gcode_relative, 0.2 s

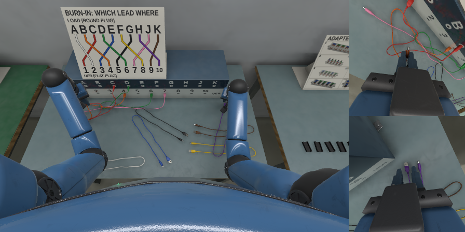R 586 -294 61, 34 -15 -93, -39 -92 0, 26. L 515 429 143, 17 5 -98, 51 -86 4, 9. Base. Head 0 62. Camera 95 0 803, 47 0 -88, 0 -100 0

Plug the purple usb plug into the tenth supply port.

T2 G91 G1 X25.4 Y-13.2 Z0.2 A0.8 B0.0 C-12.8 S0.0
